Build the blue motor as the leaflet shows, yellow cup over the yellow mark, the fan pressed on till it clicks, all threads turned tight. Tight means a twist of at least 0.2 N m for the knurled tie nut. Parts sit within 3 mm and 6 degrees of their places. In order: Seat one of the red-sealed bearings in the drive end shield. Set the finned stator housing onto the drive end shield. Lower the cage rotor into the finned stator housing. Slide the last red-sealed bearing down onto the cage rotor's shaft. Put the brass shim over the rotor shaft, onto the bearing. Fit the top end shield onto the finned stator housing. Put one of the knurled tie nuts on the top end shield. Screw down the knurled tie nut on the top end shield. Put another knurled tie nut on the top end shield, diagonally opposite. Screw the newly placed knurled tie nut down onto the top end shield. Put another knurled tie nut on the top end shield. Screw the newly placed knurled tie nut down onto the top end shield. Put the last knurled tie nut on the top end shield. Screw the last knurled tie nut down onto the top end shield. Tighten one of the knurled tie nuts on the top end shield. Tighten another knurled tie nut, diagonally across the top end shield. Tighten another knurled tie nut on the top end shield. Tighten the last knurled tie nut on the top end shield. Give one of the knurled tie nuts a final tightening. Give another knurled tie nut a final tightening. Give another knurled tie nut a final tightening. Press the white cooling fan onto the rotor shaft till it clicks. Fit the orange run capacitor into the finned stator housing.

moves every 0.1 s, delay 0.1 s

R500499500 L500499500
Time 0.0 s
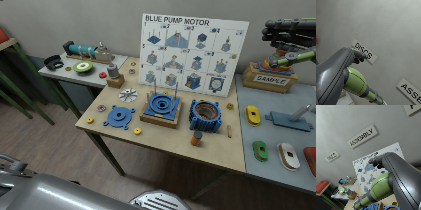C549 R557530318409525533529482594096t515488623i521606624m504606625r487607622l472604602e632565229 L449502353552516584579529446096t515512623i521394624m504394625r487393622l472396602e378523270 E517550

R500498500 L500497500
R500493500e500493500 L500493500e500493500
R500486500e500486499 L500486499e500486500
R501480500e500480499 L500480499e500480500
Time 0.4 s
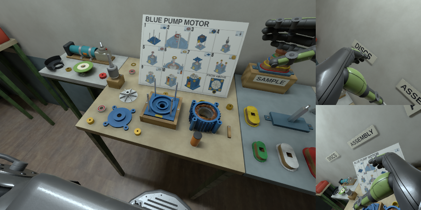C549 R557529318409525533529482594096t515488623i521606624m504606625r487607622l472604602e632566229 L449502353552516584579529446096t515512623i521394624m504394625r487393622l472396602e378523270 E517550

R500476500e500478501 L500475500e501477500
R500472500e500477503 L501472500e501475499
R500475500e500478502 L501475500e501477499
R500480499e500481500 L500480500e500481500
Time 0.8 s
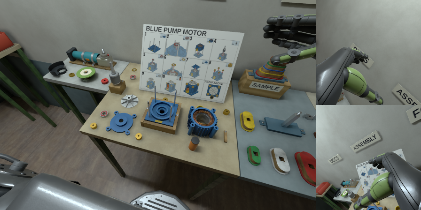C549 R557528318409525533529482594096t515488623i521606624m504606625r487607622l472604602e632565230 L449500353552517584579529446096t515512623i521394624m504394625r487393622l472396602e378521270 E517550

R501481499e500481499 L500481500e500481500
R500480500e500481500 L500480499e500480500
R500479500e500480500 L500479499e500480500
R500479500e500480500 L500480500e500481500
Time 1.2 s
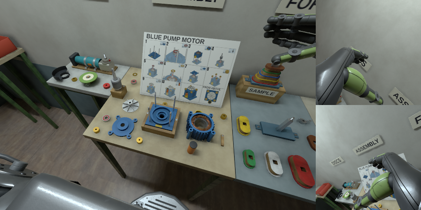C549 R557528318409525533529482594096t515488623i521606624m504606625r487607622l472604602e632565230 L449500353552517584579529446096t515512623i521394624m504394625r487393622l472396602e378521270 E517550

R500480499e500481500 L500481500e500481500
R500481499e500481499 L500480499e500481500
R500481499e500481499 L500480499e500481501
R500480499e500480499 L500480499e500481501
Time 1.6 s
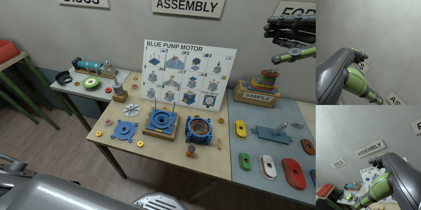C549 R557528318409525533529482594096t515488623i521606624m504606625r487607622l472604602e632566230 L449500353552516584579529446096t515512623i521394624m504394625r487393622l472396602e378522270 E517550

R500482499e500480498 L500482499e499482501
R500487499e500483496 L500487499e499486502
Re500491497 Le499493501
hold
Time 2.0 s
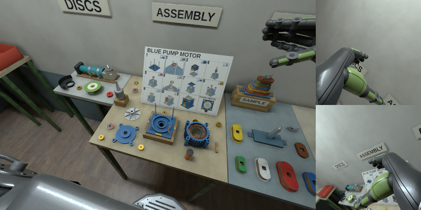C549 R557530318409525533529482594096t515488623i521606624m504606625r487607622l472604602e632566229 L449502353552516584579529446096t515512623i521394624m504394625r487393622l472396602e378523270 E517550

R500499499
hold
hold
hold
Rr500499500
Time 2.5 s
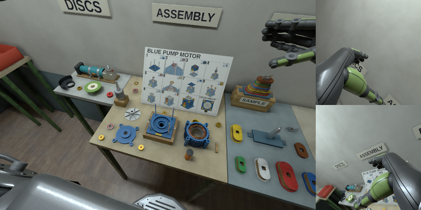C549 R557530318409525533529482594096t515488623i521606624m504606625r487607622l472604602e632565229 L449503353552517584579529446096t515512623i521394624m504394625r487393622l472396602e378523270 E517550

Ri501500500m501500500r500482501l500495503
Ri502500500r501452490l503467506
Rm502500500r502437461l507440489
Ri502500500r502455449l507442460
Rr501481460l502469454
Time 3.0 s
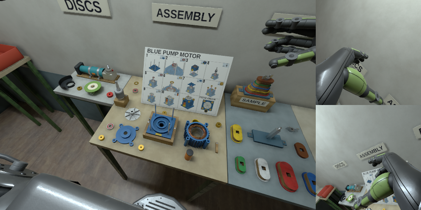C549 R557530318409525533529482594096t515488623i523605624m505606625r488559611l476570608e632565229 L449502353552517584579529446096t515512623i521394624m504394625r487393622l472396602e378523270 E517550

Rr501498480l501494468
Rl501501491
Rr500500495l501500498
Rr500500498l500500498
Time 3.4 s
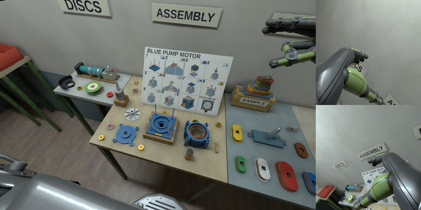C549 R557530318409525533529482594096t515488623i524605624m506606625r490540568l479539562e632565229 L449502353552517584579529446096t515512623i521394624m504394625r487393622l472396602e378523270 E517550

R499498498499499502500r500500498l500500498
R497497496498498504500l500500498
R496497495497497506500e501498497
R495495493496497509500e501495495
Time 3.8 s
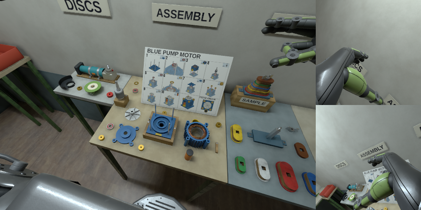C549 R556529317407522530528486595096t515488623i524605624m506606625r490540566l478539560e632565228 L449502353552517584579529446096t515512623i521394624m504394625r487393622l472396602e378523270 E517550

R495493492494496511500e501497496
R494492491493495513500e501497496
R494491491492494516500e501497495
R494489490490494518500e501497495
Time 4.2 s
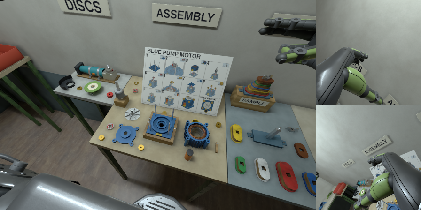C549 R554526314403510524524497597096t515488623i524605624m506606625r490540566l478539560e633564227 L449503353552517584579529446096t515512623i521394624m504394625r487393622l472396602e378523270 E517550

R496488490489494520500e501496494
R498486490488494522500e501496493
R500484491486494524500e501495493
R502482492485493526500e501493492
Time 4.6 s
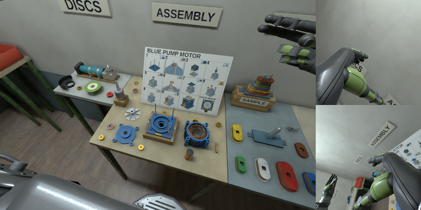C549 R552520310402484515512519597096t515488623i524605624m506606625r490540566l478539560e633562224 L449502353552517584579529446096t515512623i521394624m504394625r487393622l472396602e378522270 E517550

R505482494484494528500e501494491
R509482497482495530500e501496491
R512483499480495532500e500494492
R517484502479496533500e500492490
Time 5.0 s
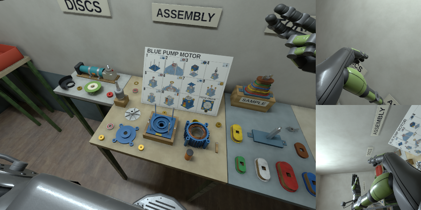C549 R555512308415449516490544589096t515488623i524605624m506606625r490540566l478539560e634559220 L449502353552517584579529446096t515512623i521394624m504394625r487393622l472396602e378523270 E517550

R521486505478497534500e500494490
R524491507477497535500e499494491
R526495510477498536500e500494490
R529500512476500537500e500492489
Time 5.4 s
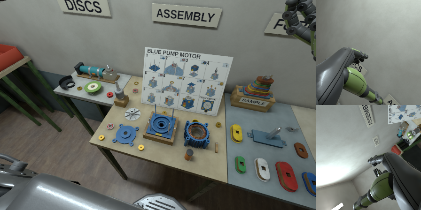C549 R565505311448422534459558570096t515488623i524605624m506606625r490540566l478539560e634557216 L449503353552516584579529446096t515512623i521394624m504394625r487393622l472396602e378523270 E517550

R531506513475501538500
R532513513474501538500
R532519512473502538500
R531525510473503538500
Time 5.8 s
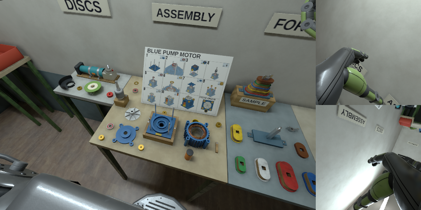C549 R580508318493424565427549549096t515488623i524605624m506606625r490540566l478539560e634554211 L449502353552516584579529446096t515512623i521394624m504394625r487393622l472396602e378522270 E517550

R529531508473504538500
R526536505473505538500
R522539501473506537500
R517542496473507536500
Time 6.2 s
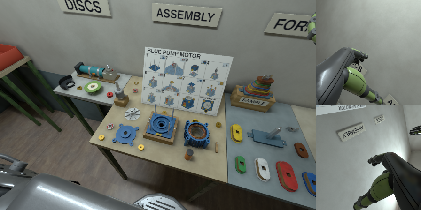C549 R594522323530464588410519538096t515488623i524605624m506606625r490540566l478539560e633550205 L449502353552516584579529446096t515512623i521394624m504394625r487393622l472396602e378522270 E517550

R512543492474507535500
R508543488475507533500
R504542485475508532500
R500539482475508531500
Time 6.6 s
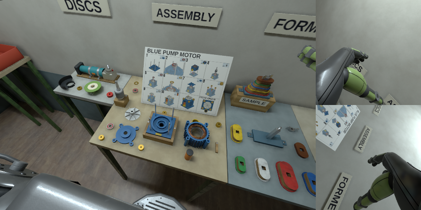C549 R601543321543520588412488546096t515488623i524605624m506606625r490540566l478539560e632548200 L449502353552516584579529446096t515512623i521394624m504394625r487393622l472396602e378522270 E517550

R496536479476507529500
R492531477478507527500
R490527477479507525500
R489524477480506524500
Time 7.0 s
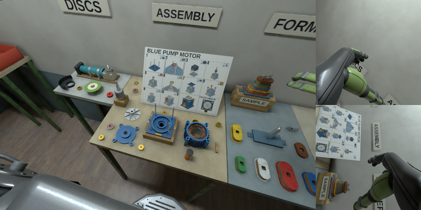C549 R599561312532566568427471562096t515488623i524605624m506606625r490540566l478539560e630545196 L449502353552516584579529446096t515512623i521394624m504394625r487393622l472396602e378522270 E517550

R488520477481505522500
R487516478482505519500
R487512480484505517500
R487510482486504516500e499501495
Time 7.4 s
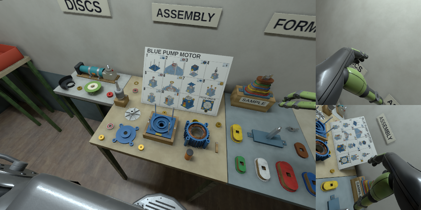C549 R593572301511590543443470576096t515488623i524605624m506606625r490540566l478539560e629543193 L449502353552516584579529446096t515512623i521394624m504394625r487393622l472396602e378522270 E517550

R489507483488503514500
R491504486490503511500
R492503489491502508500
R493502492494501506500
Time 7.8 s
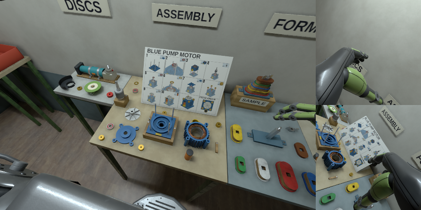C549 R588576293493597525453474584096t515488623i524605624m506606625r490540566l478539560e628543191 L449502353552516584579529446096t515512623i521394624m504394625r487393622l472396602e378523270 E517550

R496501495496501505500
R498500497
hold
hold
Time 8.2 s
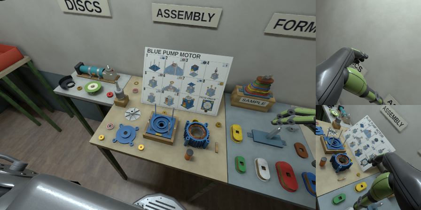C549 R586577290486597519456477587096t515488623i524605624m506606625r490540566l478539560e628543190 L449502353552516584579529446096t515512623i521394624m504394625r487393622l472396602e378523270 E517550

hold
B500503502
B501509505
B502517510
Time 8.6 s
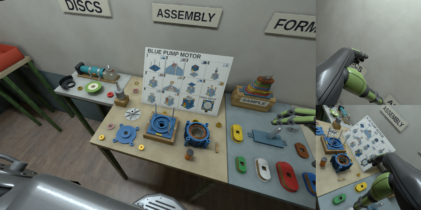C549 R585577290486597519456477587096t515488623i524605624m506606625r490540566l478539560e627543190 L449502353552517584579530446096t515512623i521394624m504394625r487393622l472396602e377523271 E517550

R496499501 B503525515
B504533520
B505540524
B505546528
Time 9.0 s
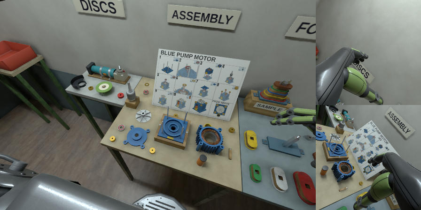C549 R585577290486597519456477587096t515488623i524605624m506606625r490540566l478539560e628543189 L449502354552516584579530446096t515512623i521394624m504394625r487393622l472396602e379523271 E517550

B505552531
B506556534
B506559536
B506562538
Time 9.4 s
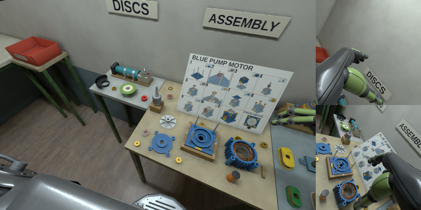C549 R585577290486597519456477587096t515488623i524605624m506606625r490540566l478539560e630543187 L449502353552516584579529446096t515512623i521394624m504394625r487393622l472396602e381523271 E517550

B506564538
B506565539
B506564538
B506563538
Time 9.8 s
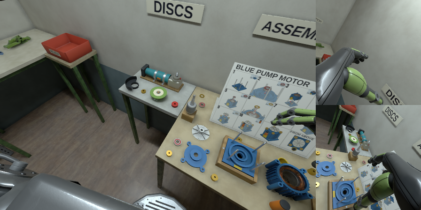C549 R586577290486597518456477587096t515488623i524605624m506606625r490540566l478539560e630543186 L449503353552517584579529446096t515512623i521394624m504394625r487393622l472396602e382522270 E517550

B506560536
B506556534
B506551531
B505546528
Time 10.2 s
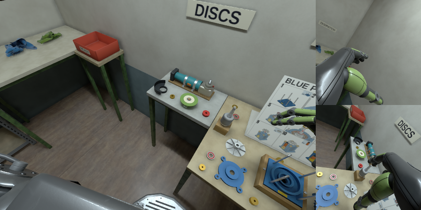C549 R586577290486597518456477587096t515488623i524605624m506606625r490540566l478539560e630543187 L449503353552516584579529446096t515512623i521394624m504394625r487393622l472396602e381523270 E517550

B504540524
B503533520
B503526516
B502518511
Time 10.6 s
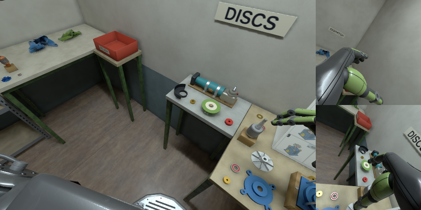C549 R586577290486597518456477587096t515488623i524605624m506606625r490540566l478539560e630543188 L450503353552516584579529446096t515512623i521394624m504394625r487393622l472396602e380522270 E517550

B501510506
hold
hold
hold
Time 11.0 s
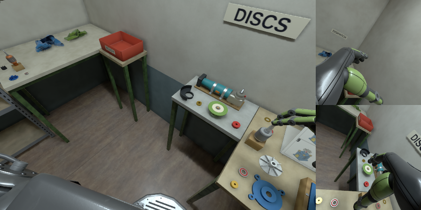C549 R586577290486597519456477587096t515488623i524605624m506606625r490540566l478539560e628542190 L450502353552516584579529446096t515512623i521394624m504394625r487393622l472396602e379522270 E517550

hold
hold
E499500
E488499
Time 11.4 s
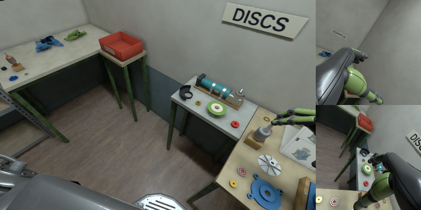C549 R586577290486597519456477587096t515488623i524605624m506606625r490540566l478539560e628543190 L449502353552516584579529446096t515512623i521394624m504394625r487393622l472396602e378523270 E517550

E464498
E433497
E402495
E375493
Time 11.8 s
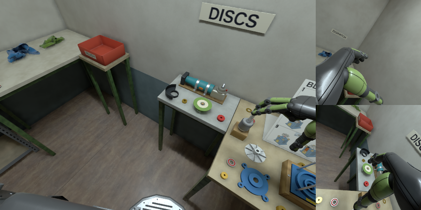C549 R574577304483597516441477578096t515488623i524605624m506606625r490540566l478539560e633543213 L429503342536516592587529460096t515512623i521394624m504394625r487393622l472396602e373523248 E507549

E356492
E345492
E344492
E352492
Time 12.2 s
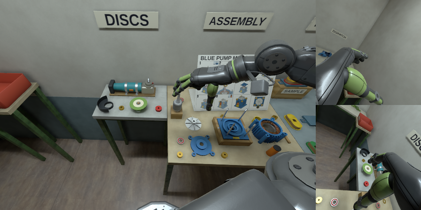C547 R510578333477597501405477521096t515488623i524605624m506606625r490540566l478539560e613543302 L374503269468516593592529526096t515512623i521394624m504394625r487393622l472396602e392523161 E467547

E371493
E398495
E431497
hold
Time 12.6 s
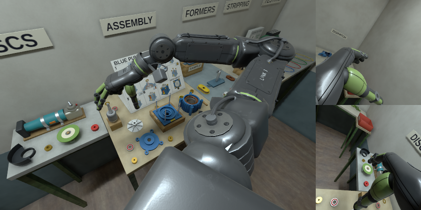C545 R460578325479597490406477474096t515488623i524605624m506606625r490540566l478539560e566544346 L371504204428516568569529566096t515512623i521394624m504394625r487393622l472396602e438524117 E438545

hold
hold
hold
hold
hold
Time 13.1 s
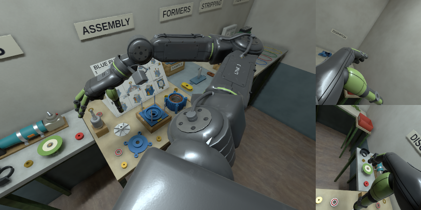C545 R455578323480597489408477469096t515488623i524605624m506606625r490540566l478539560e560544350 L372504197424516563565529570096t515512623i521394624m504394625r487393622l472396602e444524114 E435545

hold
R500507499500501499500t500510501i500486501m500489500
R499518499500503498500t500512501i500485501m500488500
R498533498501505496500t500513501i500487500m500488500
R498545497501507494500t500512500i500489500m500488500
